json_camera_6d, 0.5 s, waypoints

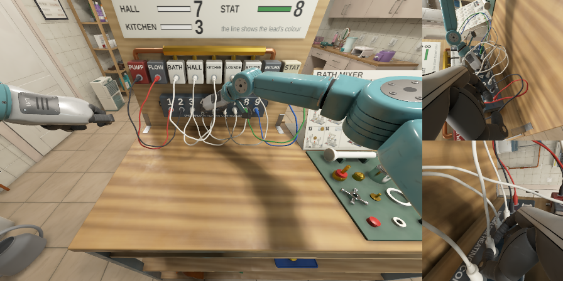R 11 -126 597, 6 10 99, -100 5 5, 5, tips 20 33 106, 18 61 108, 6 44 63. L -284 -36 342, -22 14 96, -94 22 -25, 11, tips 17 -28 106, 17 -66 107, 6 -43 74. Base. Head 0 41. Camera 411, 0 -75 -66
{"right": {"position": [0.011, -0.126, 0.597], "rotation": [0.048, 0.994, -0.100, -0.997, 0.053, 0.050], "gripper": 0.005, "thumb": [0.020, 0.033, 0.106], "index": [0.018, 0.061, 0.108], "middle": [0.006, 0.044, 0.063]}, "left": {"position": [-0.284, -0.036, 0.342], "rotation": [0.243, 0.967, -0.080, -0.944, 0.216, -0.250], "gripper": 0.011, "thumb": [0.017, -0.028, 0.106], "index": [0.017, -0.066, 0.107], "middle": [0.006, -0.043, 0.074]}, "base": [0.000, 0.000, 0.000], "head": [0.001, 0.722]}

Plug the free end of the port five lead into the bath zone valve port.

{"right": {"position": [0.011, -0.123, 0.595], "rotation": [0.048, 0.993, -0.111, -0.997, 0.054, 0.049], "gripper": 0.008, "thumb": [0.020, 0.030, 0.107], "index": [0.018, 0.061, 0.107], "middle": [0.006, 0.045, 0.063]}, "left": {"position": [-0.284, -0.036, 0.342], "rotation": [0.243, 0.967, -0.080, -0.944, 0.216, -0.251], "gripper": 0.012, "thumb": [0.017, -0.028, 0.106], "index": [0.018, -0.065, 0.107], "middle": [0.006, -0.044, 0.073]}, "base": [0.000, 0.000, 0.000], "head": [0.012, 0.717]}
